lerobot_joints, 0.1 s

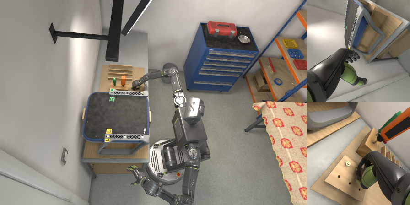R joints 75 95 -113 78 131 -20 -44, 346 -634 774, -1 -2 -100, 100 -5 -1, 0, tips 17 35 106, 19 55 107, 6 44 67, -10 41 59, -21 41 54. L joints 68 69 -37 102 107 -77 -71, 487 303 1105, 58 0 -81, 2 100 1, 73, tips 15 -3 125, 21 -91 126, 4 -91 125, -13 -91 122, -27 -92 108. Torso joints 391. Base. Camera 567 560 2486, -19 -50 -84, -98 15 13
{"right_j1.pos": 74.7, "right_j2.pos": 94.9, "right_j3.pos": -113.0, "right_j4.pos": 77.8, "right_j5.pos": 131.0, "right_j6.pos": -20.3, "right_j7.pos": -43.7, "right_grip.pos": 0, "right_thumb_x.pos": 17.1, "right_thumb_y.pos": 34.8, "right_thumb_z.pos": 105.9, "right_index_x.pos": 18.8, "right_index_y.pos": 54.9, "right_index_z.pos": 107.4, "right_middle_x.pos": 6.2, "right_middle_y.pos": 44.1, "right_middle_z.pos": 67.2, "right_ring_x.pos": -9.6, "right_ring_y.pos": 41.1, "right_ring_z.pos": 59.5, "right_little_x.pos": -21.4, "right_little_y.pos": 40.7, "right_little_z.pos": 53.8, "left_j1.pos": 67.6, "left_j2.pos": 68.8, "left_j3.pos": -37.1, "left_j4.pos": 102.2, "left_j5.pos": 106.6, "left_j6.pos": -77.0, "left_j7.pos": -71.0, "left_grip.pos": 76, "left_thumb_x.pos": 14.6, "left_thumb_y.pos": -2.6, "left_thumb_z.pos": 124.5, "left_index_x.pos": 21.3, "left_index_y.pos": -90.9, "left_index_z.pos": 125.5, "left_middle_x.pos": 3.9, "left_middle_y.pos": -90.7, "left_middle_z.pos": 125.5, "left_ring_x.pos": -12.6, "left_ring_y.pos": -91.3, "left_ring_z.pos": 121.5, "left_little_x.pos": -27.3, "left_little_y.pos": -92.3, "left_little_z.pos": 108.1, "t1.pos": 391.0, "forward.pos": 0.0, "left.pos": 0.0, "turn_left.pos": 0.0}

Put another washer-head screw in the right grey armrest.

{"right_j1.pos": 74.2, "right_j2.pos": 96.1, "right_j3.pos": -110.6, "right_j4.pos": 79.2, "right_j5.pos": 126.6, "right_j6.pos": -21.6, "right_j7.pos": -39.9, "right_grip.pos": 0, "right_thumb_x.pos": 17.3, "right_thumb_y.pos": 37.4, "right_thumb_z.pos": 104.7, "right_index_x.pos": 19.0, "right_index_y.pos": 52.3, "right_index_z.pos": 106.2, "right_middle_x.pos": 6.1, "right_middle_y.pos": 44.1, "right_middle_z.pos": 67.6, "right_ring_x.pos": -9.7, "right_ring_y.pos": 41.3, "right_ring_z.pos": 59.4, "right_little_x.pos": -21.2, "right_little_y.pos": 40.6, "right_little_z.pos": 54.0, "left_j1.pos": 67.6, "left_j2.pos": 68.8, "left_j3.pos": -37.1, "left_j4.pos": 102.2, "left_j5.pos": 106.6, "left_j6.pos": -77.0, "left_j7.pos": -71.1, "left_grip.pos": 76, "left_thumb_x.pos": 14.6, "left_thumb_y.pos": -1.8, "left_thumb_z.pos": 124.7, "left_index_x.pos": 21.4, "left_index_y.pos": -90.9, "left_index_z.pos": 125.5, "left_middle_x.pos": 3.9, "left_middle_y.pos": -90.9, "left_middle_z.pos": 125.5, "left_ring_x.pos": -12.6, "left_ring_y.pos": -90.7, "left_ring_z.pos": 121.4, "left_little_x.pos": -27.3, "left_little_y.pos": -92.1, "left_little_z.pos": 107.9, "t1.pos": 391.0, "forward.pos": 0.1, "left.pos": 0.0, "turn_left.pos": 0.0}
